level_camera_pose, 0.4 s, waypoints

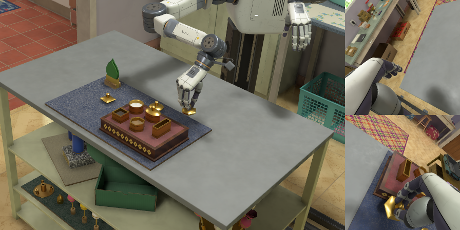R 129 972 1558, 0 100 0, -76 0 -66, 6, tips 16 36 124, 24 58 125, 7 57 126, -10 40 61, -21 40 55. L 495 797 1768, 0 100 0, -17 0 99, 96, tips 15 12 123, 21 -106 124, 4 -106 125, -13 -107 122, -28 -104 102. Base. Camera 1087, 4 55 84, 100 -7 0
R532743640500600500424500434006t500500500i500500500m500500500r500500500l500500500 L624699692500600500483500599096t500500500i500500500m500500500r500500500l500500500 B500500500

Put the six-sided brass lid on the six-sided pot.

R511734631500600500421500439000t501517494i498492497m499490495r500501496l500501497
